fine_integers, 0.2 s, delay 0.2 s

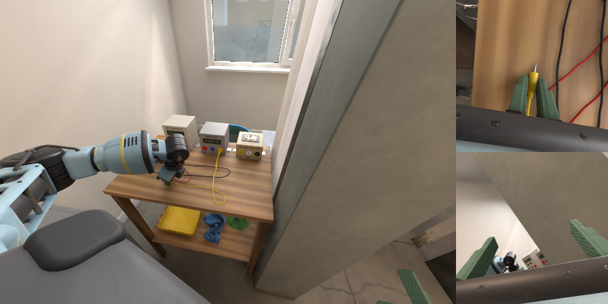R 351 -165 202, 69 55 47, 72 -56 -41, 110. L 446 450 15, -7 40 -91, 98 18 0, 14. Base. Head 28 39. Camera 196 40 504, 69 36 -63, 47 -88 0
35108,-16511,20181,-12562,-1245,-17615,11000,44624,44971,1504,-17877,-21467,-3815,1413,0,0,0,4872,6815

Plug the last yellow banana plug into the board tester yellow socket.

35166,-16470,20169,-12566,-1244,-17613,11000,44623,44989,1300,-17878,-21472,-3790,0,27,2,-5,4865,6809
